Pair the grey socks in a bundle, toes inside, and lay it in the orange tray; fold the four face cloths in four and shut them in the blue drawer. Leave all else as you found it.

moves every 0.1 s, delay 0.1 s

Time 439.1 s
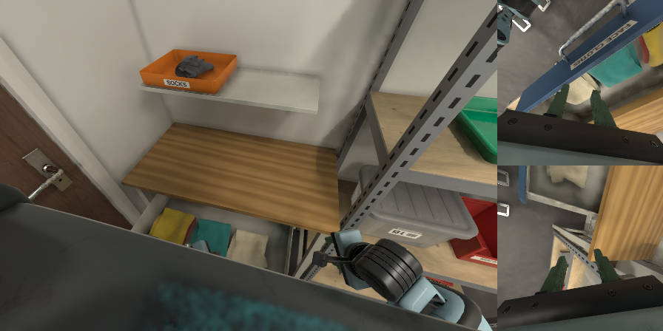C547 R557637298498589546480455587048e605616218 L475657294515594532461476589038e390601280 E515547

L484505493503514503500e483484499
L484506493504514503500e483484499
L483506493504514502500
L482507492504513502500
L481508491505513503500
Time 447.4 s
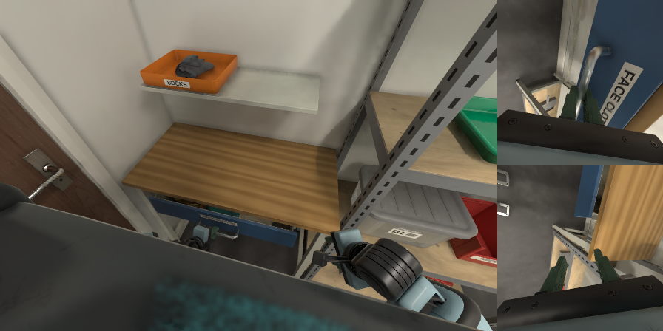C547 R557637298498589546480455587048e605616219 L469689337533564569516424563012e395604282 E515547

L506499516503501500500e508501508
L506499514
L506499512502501500500
L505499508
L504499505
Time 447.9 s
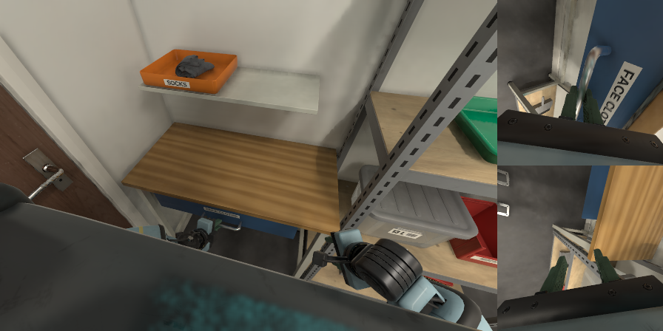C547 R557637298498589546480455587048e605616219 L471688345533562572515422560012e399604284 E515547

L503499502501502500500
L503499501
hold
hold
L503499501
L503499502
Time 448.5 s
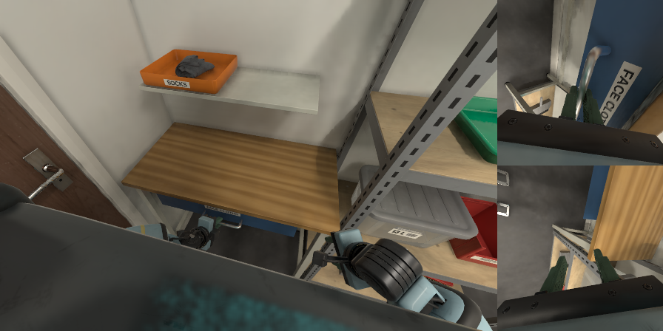C547 R557637298498589546480455587048e605616219 L471688346533561572515421560012e399604285 E515547

L503499502
L503499503
hold
hold
hold
L502498500501501500524
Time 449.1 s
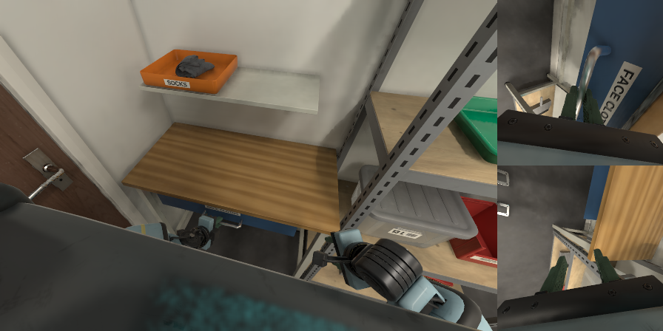C547 R557637298498589546480455587048e605616219 L471688346533561572515422560012e399604285 E515547

L501497498
L498495493
L494495488
L494492487
L494490488
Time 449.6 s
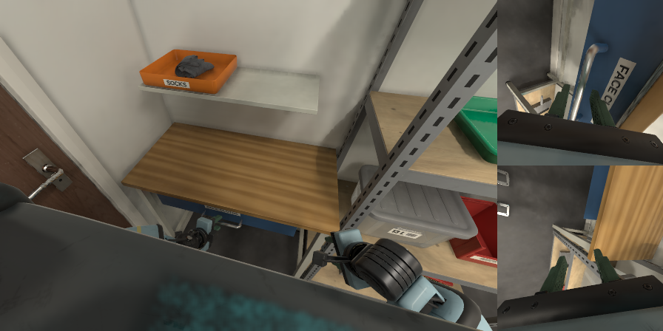C547 R557637298498589546480455587048e605616219 L470685342534561572516421559036e395603283 E515547

L494489488
L494489488
L494490488
L494490488
L495490487498500500500
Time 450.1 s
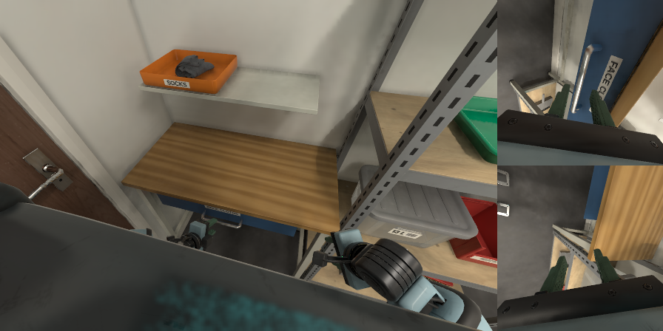C547 R557637298498589546480455587048e605616219 L467679336534561572516421559036e389599281 E515547

L495491486497500501500
L496491486496500501500
L497492485496500501500
L496492486496500501500
L496493485495500501500e493490503
